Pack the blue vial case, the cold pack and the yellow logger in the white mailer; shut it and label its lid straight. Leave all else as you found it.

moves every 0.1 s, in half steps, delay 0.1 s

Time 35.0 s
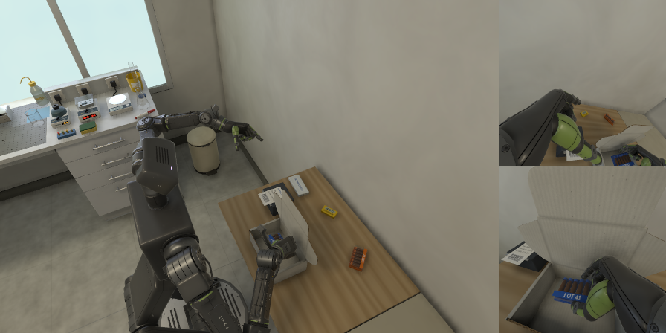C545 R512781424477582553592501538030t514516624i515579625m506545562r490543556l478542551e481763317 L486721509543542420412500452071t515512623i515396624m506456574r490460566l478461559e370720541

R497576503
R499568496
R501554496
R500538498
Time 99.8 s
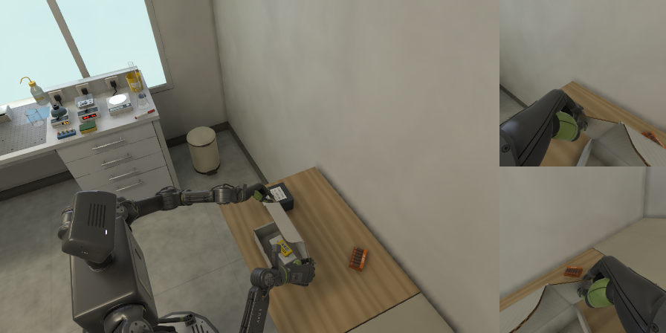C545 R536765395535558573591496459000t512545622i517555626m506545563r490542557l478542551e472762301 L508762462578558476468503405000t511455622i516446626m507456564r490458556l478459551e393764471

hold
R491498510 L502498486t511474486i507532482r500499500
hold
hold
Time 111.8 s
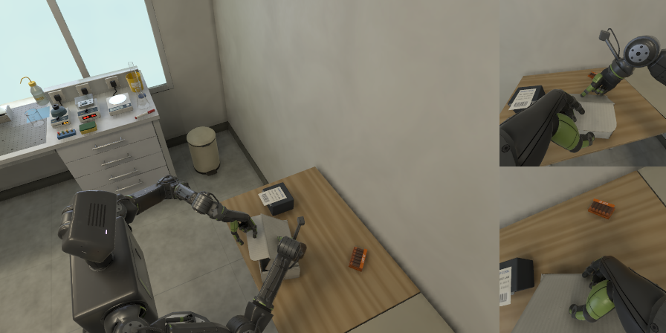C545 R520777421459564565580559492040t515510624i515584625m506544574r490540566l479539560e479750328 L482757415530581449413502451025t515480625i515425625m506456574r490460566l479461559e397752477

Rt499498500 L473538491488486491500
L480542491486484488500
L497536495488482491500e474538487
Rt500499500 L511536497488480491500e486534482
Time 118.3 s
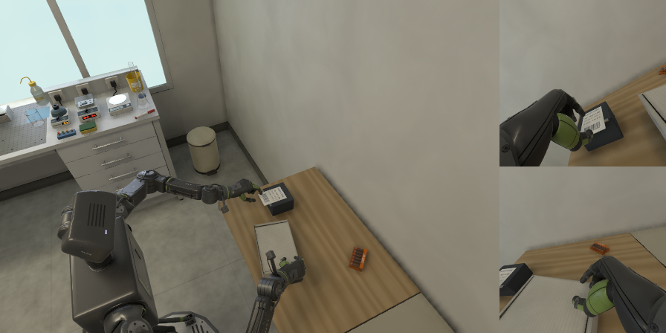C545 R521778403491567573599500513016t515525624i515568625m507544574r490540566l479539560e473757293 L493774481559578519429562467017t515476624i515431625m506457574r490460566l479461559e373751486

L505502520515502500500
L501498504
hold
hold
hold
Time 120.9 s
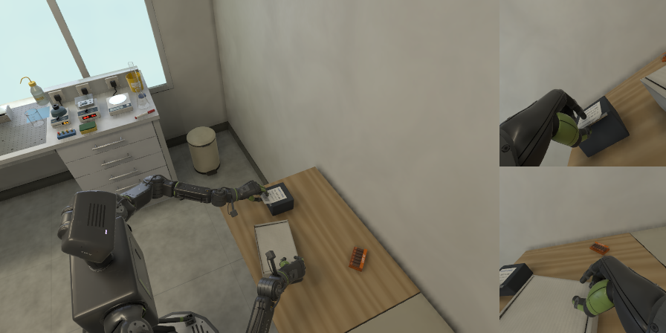C545 R521778403491567573599500513016t515525624i515568625m507544574r490540566l479539560e473757293 L500782485560577523429564472005t515468624i516438625m506457574r490460566l479461559e379755482

L494496499t500496500i500504500
L495494497t500496500i500504500
L495494497t499496500i500505500
L494494499t499496500i500505500
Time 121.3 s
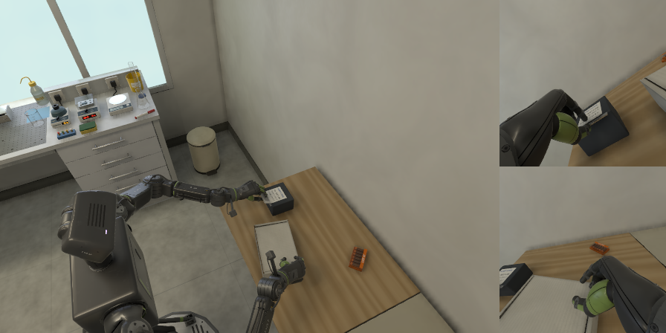C545 R521778403491567573599500513016t515525624i515568625m507544574r490540566l479539560e473757293 L499782485560577524429564472000t515464624i516444626m506457574r490460566l479461559e378755483

L496494499t500496500i501505500
Lt500496500
L499494498t500498500
L502488499t501495498i501507497m500500499
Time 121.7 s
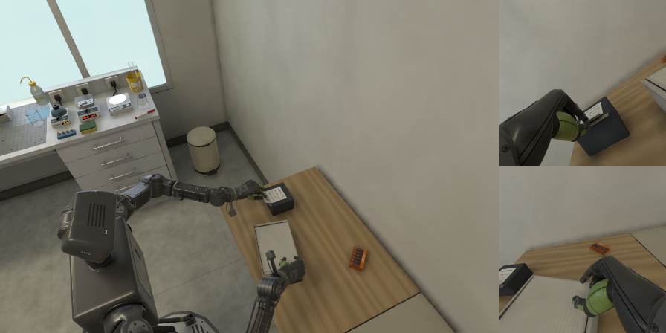C545 R521778403491567573599500513016t515525624i515568625m507544574r490540566l479539560e473757293 L499781485560577524429564472000t515461625i517446626m506457574r490460566l479461559e378755483

L506478501t501491496i501510496m500500497r500500497l500500497
L510466502l501500497
L514456503m500500497r500500497
L517448504t501492498m500500497r500500497l501499498
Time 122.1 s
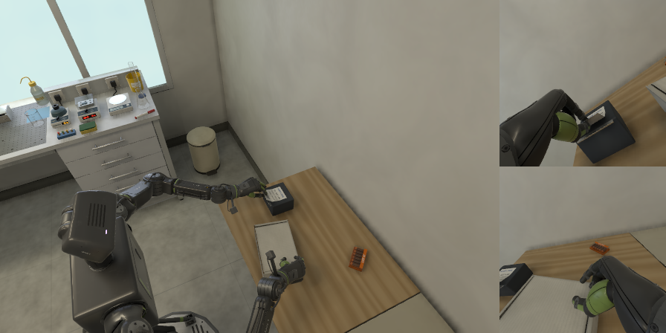C545 R521778403491567573599500513016t515525624i515568625m507544574r490540566l479539560e473757293 L501776485560577524429564471000t515460624i517448625m506457572r490460563l479461557e379753484

L519444505m500500497l500500498
L515440506m500500497r500500497l500500498e520466509
L508440502m500500497r500500497l500500498e516466510
L498442500m500500497l500499498e508470510
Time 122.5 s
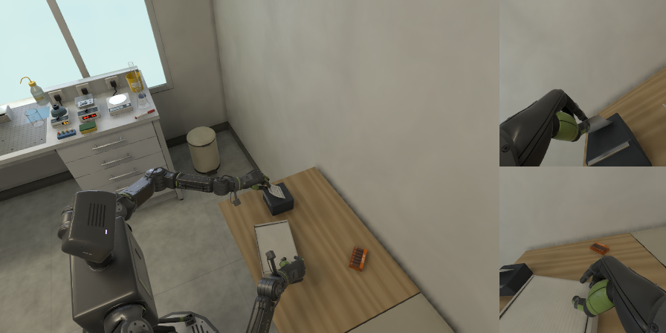C545 R521778403491567573599500513016t515525624i515568625m507544574r490540566l479539560e473757293 L505763487560577524429564472000t515459624i517448625m506457567r490460560l479460554e383745486

L489450495e498478510
L481460493m500500497r500499498l500499498e492482508
L480472491e490486508
L487482493
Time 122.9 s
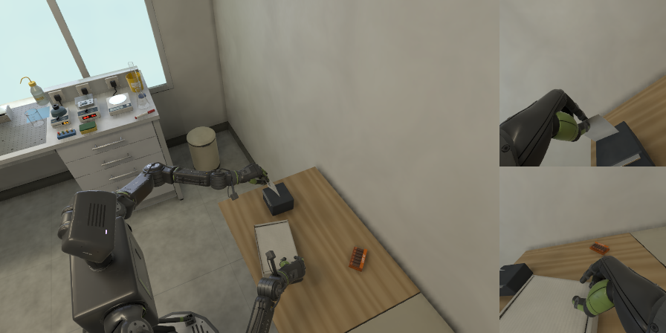C545 R521778403491567573599500513016t515525624i515568625m507544574r490540566l479539560e473757293 L502755486560577524429564472000t515459624i517448625m506456564r490460558l478459552e382742488

Lm500499499r499499499l500499499
L499498498
hold
L498498493r500498499
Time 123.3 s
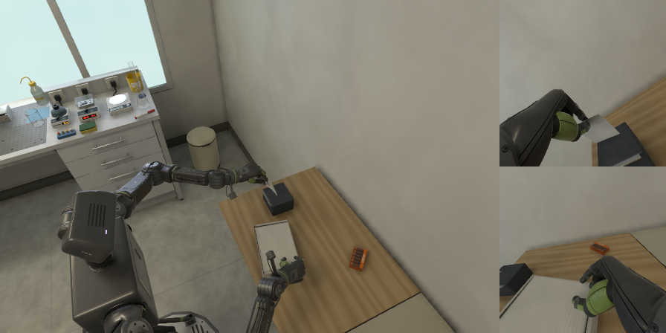C545 R521778403491567573599500513016t515525624i515568625m507544574r490540566l479539560e473757293 L501754485560577524429564472000t515459624i517448625m506456563r490459556l478458551e381740488

L501496471
L506494446498502500500
L510494420496506499500
L512494406496506499500
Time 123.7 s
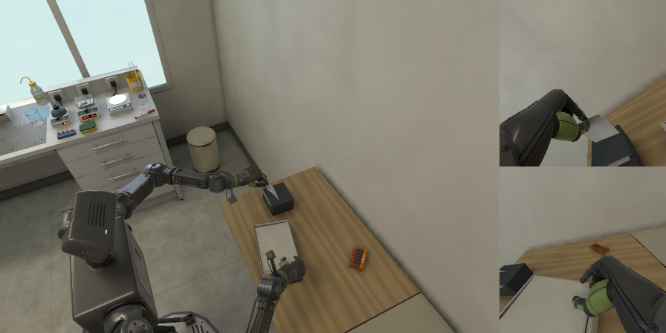C545 R521778403491567573599500513016t515525624i515568625m507544574r490540566l479539560e473757293 L502754478560577522429564472000t515459624i517448625m506455563r490457556l478458551e383742487

L513494400498506500500e545516478
L513494402498506500500e547514477
L512496406496506499500e546518473
L511500410496506499500e545520470
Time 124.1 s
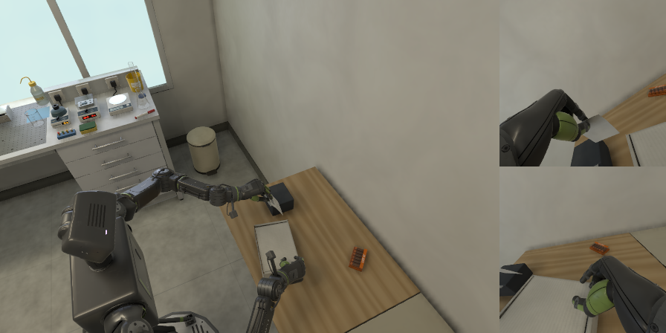C545 R521778403491567573599500513016t515525624i515568625m507544574r490540566l479539560e473757293 L505753457561577517428564474000t515459624i517448625m506455563r490457556l478458551e392745483

L510502412498506500500e546518466
L510504414498506500500e547520462
L509504416e545520462
L509506418499504498500e543518460
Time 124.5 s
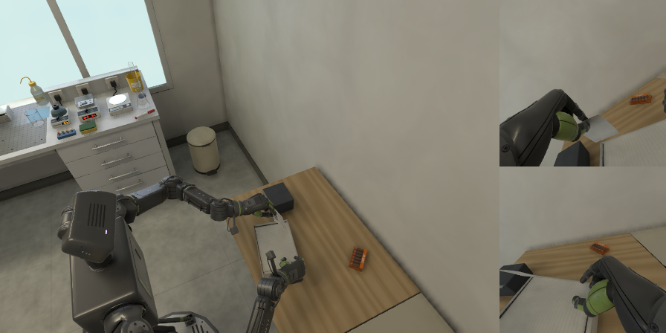C545 R521778403491567573599500513016t515525624i515568625m507544574r490540566l479539560e473757293 L508754438562577513427563475000t515459624i517448625m506455563r490457556l478458551e402750476

L509510426499504498500e537516462
L509518440498504500500
L507528467
L501532490
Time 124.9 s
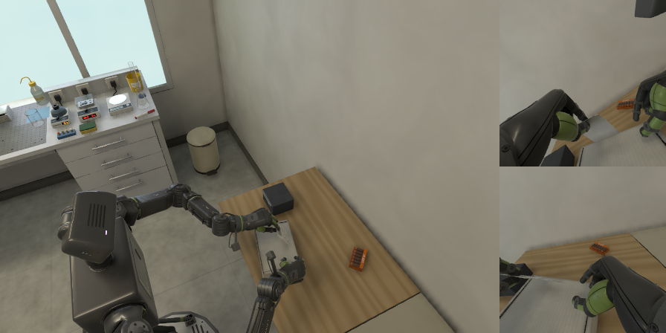C545 R521778403491567574599500513016t515525624i515568625m507544574r490540566l479539560e473757293 L511757423563577511427564477000t515459624i517448625m506455563r490457556l478458551e409753468

L484528498499500496500
L470524496500500492500
L460532496502500486500
L456540493504500483500e456536503
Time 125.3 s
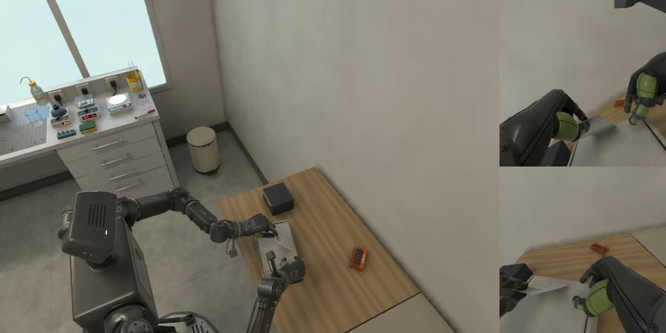C545 R521778403491567574599500513016t515525624i515568625m507544574r490540566l479539560e473757293 L507764422566574511429567477000t515459624i517448625m506455563r490457556l478458551e406758467

L458548493504500483500
L468548496503500482500
L480532497
L492510498
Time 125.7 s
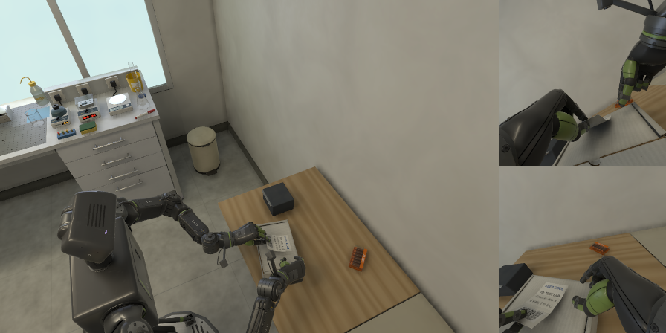C545 R521778403491567574599500513016t515525624i515568625m507544574r490540566l479539560e473757293 L500774421575565512438576478000t515459624i517448625m506455563r490457556l478458551e396767466

hold
hold
hold
hold
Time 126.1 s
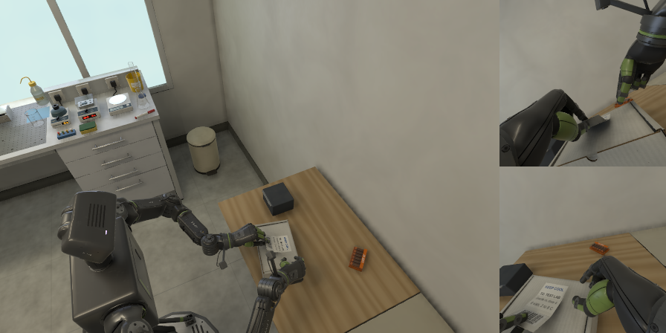C545 R521778403491567574599500513016t515525624i515568625m507544574r490540566l479539560e473757293 L500774421575565512439576478000t515459624i517448625m506455563r490457556l478458551e395768466

L497498503
hold
hold
hold
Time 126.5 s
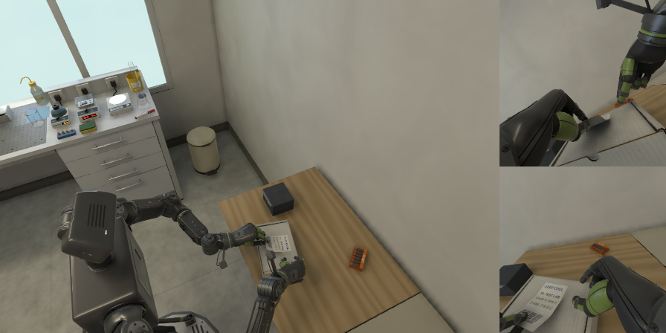C545 R521778403491567574599500513016t515525624i515568625m507544574r490540566l479539560e473757293 L500774421575565513439576478000t515459624i517448625m506455563r490457556l478458551e395768466

R484494537494498500500 L498510500500500498500
R471494573490494499500 L499522498501500496500
R463498588 L500522500
R467510578496498499500e503510569 L501514502
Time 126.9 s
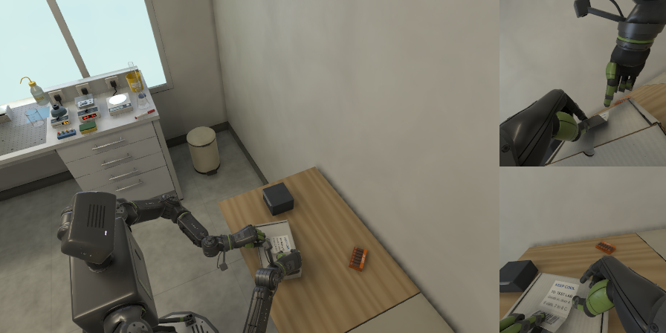C545 R518778412489570570599500515016t515525624i515568625m507544574r490540566l479539560e475758301 L500777421576564513440577478000t515459624i517448625m506455563r490457556l478458551e394769465

R479526550e496512547 L500506500500500498500
R490536522e492516523
R497536505
R498528500 L500498500
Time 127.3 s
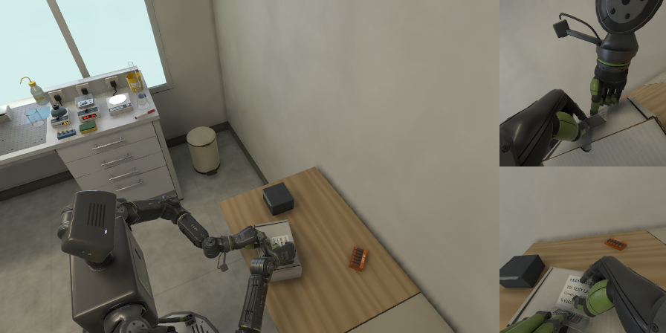C545 R514784422489571569599500516016t515525624i515568625m507544574r490540566l479539560e474761311 L500779421577563513440577478000t515459624i517448625m506455563r490457556l478458551e394770464

R499522498500502498500
R497522497500502494500
R496520499499500487500t498502500
R496518499498500483500t497506499i499498500m500500499r500500499l500500499
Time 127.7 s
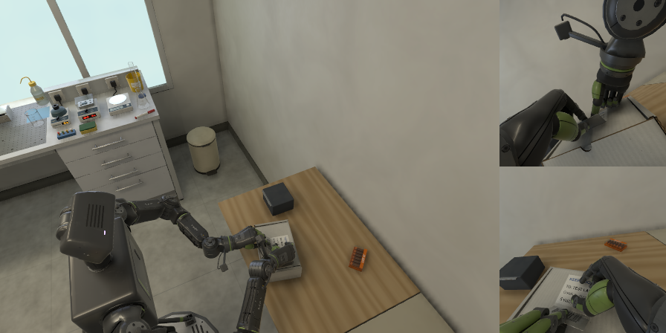C545 R514784422493570572599495515015t519525624i516567625m507544574r490540566l479539560e473763311 L500779421577563513440577479000t515459624i517448625m506455563r490457556l478458551e394770465

R496518499497502487500t496510498i500493499m500500497r500500497l501500497
Rt496511497i501490497
R500516498t495507498i501493498m500500497r500500497l501501497
R499514498498500501500t495500500i500497499m500500497r500500497l501500497
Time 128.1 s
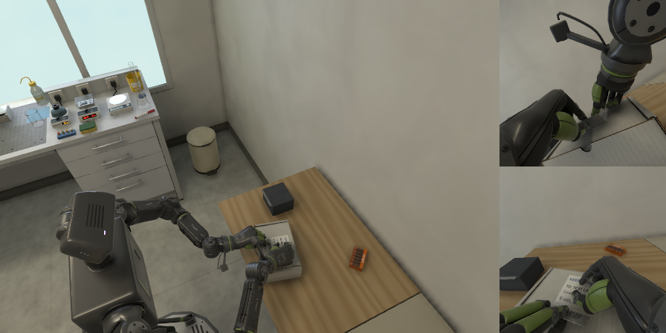C545 R514785422498570572598487515003t521535622i517562624m507544571r490540563l479539557e471765310 L500779422577563513440577479000t515459624i517448625m506455563r490457556l478458551e394770465

Rt495495502i499501501m500500497r500500497l500500498
Rt495494502i499503501m500500497l500501498
Rt495493502r500501499l500501499
Rt495492502i499504501m500500501r500501500l500501500
Rr500501502l500500502
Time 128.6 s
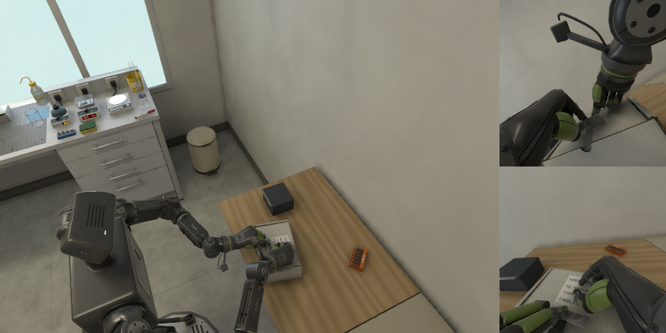C545 R514785422498569572598487515002t521536622i517562624m507544567r490541560l479540554e471765310 L500779422577563513440577479000t515459624i517448625m506455563r490457556l478458551e394770465

Rt495491502i499505501m500500503 L500500498
Rr500500502l500499502
Rm500500502r500499502l500499502
Rm500500502
hold
Rr499500501 L502496499499500506500t501496499i501504499
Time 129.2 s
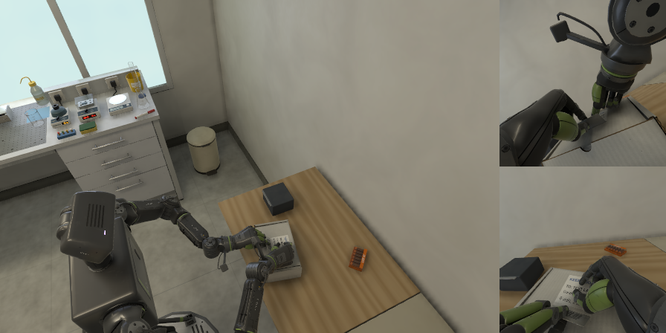C545 R514785422498569572598487515003t521536622i517563624m507544571r491540563l478539557e471765310 L500779421577563513440577478000t514459624i517448625m506455563r490457556l478458551e394770464

Rt494491502m499500501 L508490502497500518500t500501500i500501500e522478510
R499514498497500503500r500500501l501500501 L512486503495500528500t500502500i500498500e534466513
R499516498496500507500m500500501 L512488503495500534500t500504500i499496500
R499516496496500507500i498505502 L508492502494500538500t500509500i499490499m500500502r500501502l500501501
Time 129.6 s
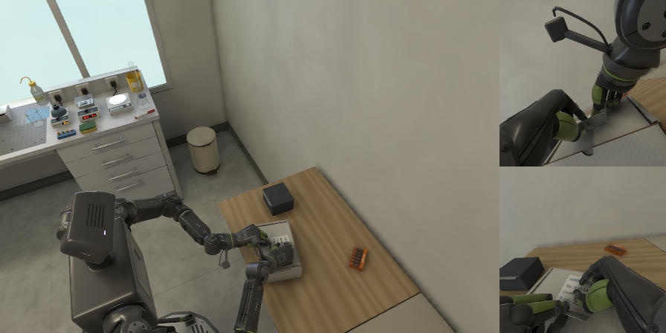C545 R514785422498569572598487515003t521535622i517563624m506544572r490540564l479539558e471765310 L501778422569571511432570477000t515460624i516447626m506455563r490457556l478458551e398766466

L506494501494500540500t500510500i499491500m500503504r500502506l501503503
R497518497 L504496499494500540500t500510500m500501506r500501504l500501504
L504496499494500538500t501507500m500500504r500503504l500501503
L500496498492500537500t501504500m500500503r500501505l501500505e538462497
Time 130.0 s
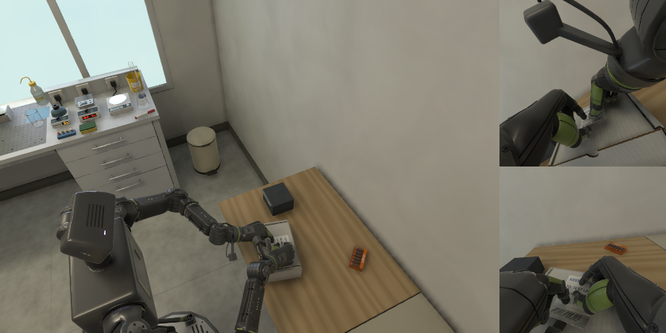C545 R514785422496570572598490515005t520533623i516562624m507544573r490540565l479539559e472764310 L502778422546588508415547475007t514470624i516438625m506458567r490459560l478460553e406759466

L495494497492500539500m500500502
L485492494494502531500t501501501m500500502r500499503l501500504
L471488493m500500502r500500502l500500502
L469488494t501502501m500500502r500500501
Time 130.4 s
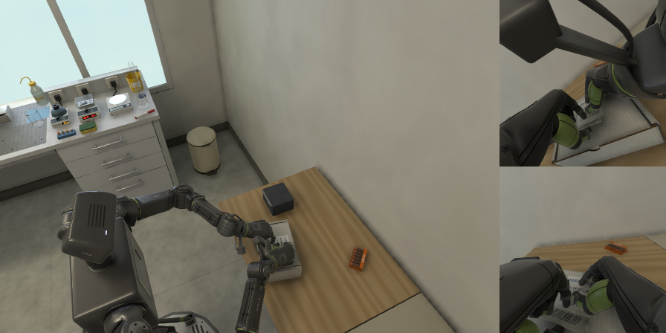C545 R514785422496569572598490516007t520531623i516562624m507544573r490540565l479539559e472765310 L501779422521598504406521473008t515470624i516437625m506457570r490460565l479461558e413752466

L482494499500498500500t500498500m500500502
Lm500500502
Lt500497500
Lm500499502
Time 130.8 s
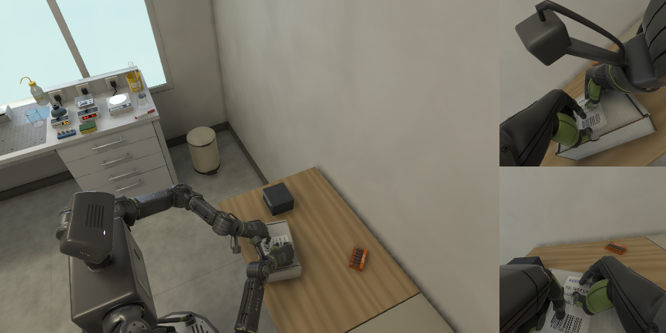C545 R514784422496569572598490515007t520531623i516563625m507544573r490540565l479539559e471765310 L497777421520598504406520473008t515470625i516437625m507457573r490460566l479461559e412752466

hold
R499520498495502505500 L493498502500500498500
R500522498495502513500 L471488509503500488500
R500522498495500519500 L449476522504500478500
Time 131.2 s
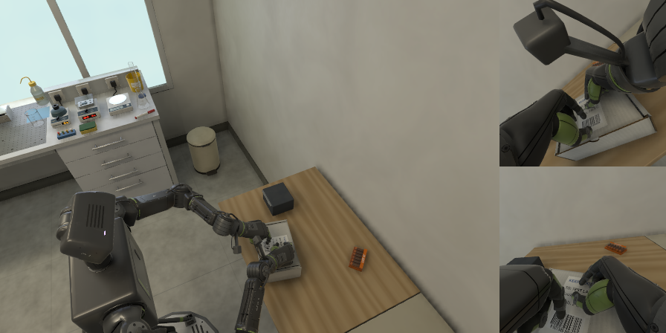C545 R514784422496570572598491515008t520531623i516563625m507544573r490540565l479539559e472764311 L497777421521598504406521473007t515469625i516437625m507456574r490460566l479461559e412753467

R499524498494500515500 L453462546503500474500
R497520497495500505500 L470452567503500472500t500506500i500495500e428486554
R495498497496500491500t497497500 L481452584506500469500t499517500i499483500e420478556
R487478495499500481500t497495500i498507501m500500501r500500501l500500501 L482456593507500467500
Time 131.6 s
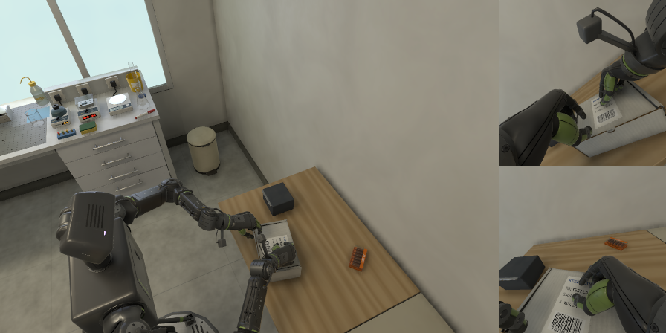C545 R514784422491570571599498515009t518529624i517562624m507544573r490540565l479539559e473763311 L489769430538592507411538474009t515470625i516436625m507456575r490460566l479461559e398752476

R457472491500500484500i499506500e492510483 L480460596505500464500
R429480488i500503500e486516482 L476462593506500462500i500497500
R443504489500500498500e483518487 L478468585505500466500
R475522494e487516495 L482474572505500472500
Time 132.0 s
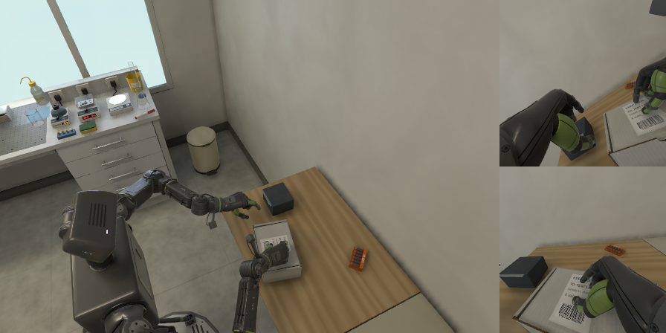C545 R507781421498570571598488515017t515524624i515569625m507544574r490540566l479539559e471765308 L486761451560579510425561476032t514485625i515421626m507456575r490460566l479461559e377749486

R497532497e490512499 L493486542503500482500
R502534499e490512499 L500496515
R503528497t498498501e492508500 L502498499
Rt494497501e495506503
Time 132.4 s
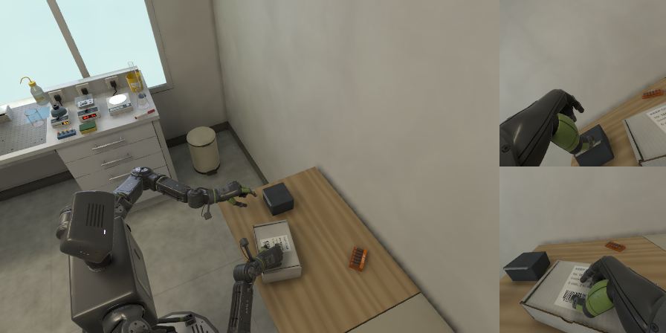C545 R503785420498570572598487515016t521526623i515570625m507544574r490540566l479539559e468768307 L484757461571570511434571477032t514486625i515421626m507456575r490460566l479461559e367747488

Rt491496501
Rt490496501
Rt488495501
Rt487495501i499501500
Rt486494501
Rt485493501i499501500
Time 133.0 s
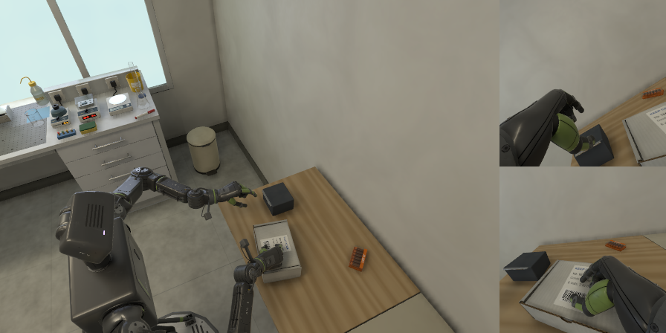C545 R503785420497569572598488516016t521526624i515570625m507544574r490540566l479539559e468768307 L484757460571570511434571477032t514486625i515421626m507456575r490460566l479461559e367747488

Rt483493500
Rt482492500
Rt481492500
Rt480492499
hold
Rt479491499
R499514498t479484498i500506500
R499496498t478482498
